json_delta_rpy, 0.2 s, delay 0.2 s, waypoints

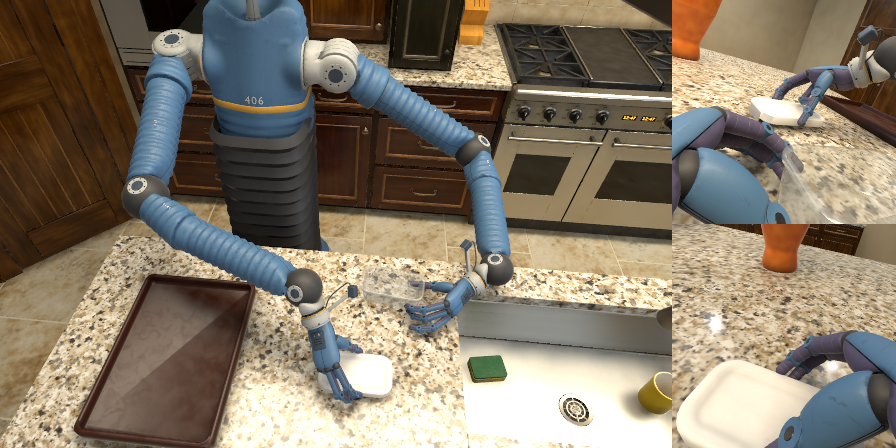R 828 382 28, 0 56 -83, 100 0 0, 93, tips 15 -11 144, 24 97 142, 6 97 142, -9 33 62. L 620 511 24, -5 -91 -41, -98 12 -15, 76, tips 15 25 140, 24 -66 143, 6 -66 144, -10 -107 137. Camera 1316 384 1024, -69 -7 -72, -10 99 0

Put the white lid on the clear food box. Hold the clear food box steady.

{"right": {"position": {"x": 0.7, "y": 0.3, "z": 12.1}, "rotation": {"roll": 0.1, "pitch": 0.2, "yaw": -0.3}, "grip": 0.67, "thumb": {"thumb_x": 1.1, "thumb_y": 32.7, "thumb_z": 3.2}, "index": {"index_x": -1.1, "index_y": -16.3, "index_z": -0.1}, "middle": {"middle_x": -0.3, "middle_y": -15.8, "middle_z": -1.9}, "ring": {"ring_x": 0.0, "ring_y": 2.1, "ring_z": -3.9}}, "left": {"position": {"x": -0.3, "y": -0.1, "z": 0.1}, "grip": 0.51, "thumb": {"thumb_x": 0.1, "thumb_y": -2.5, "thumb_z": 1.1}, "index": {"index_x": -0.3, "index_y": 2.1, "index_z": -0.5}, "middle": {"middle_x": 0.0, "middle_y": 4.2, "middle_z": -0.9}, "ring": {"ring_x": 0.0, "ring_y": 0.2, "ring_z": 0.0}}}
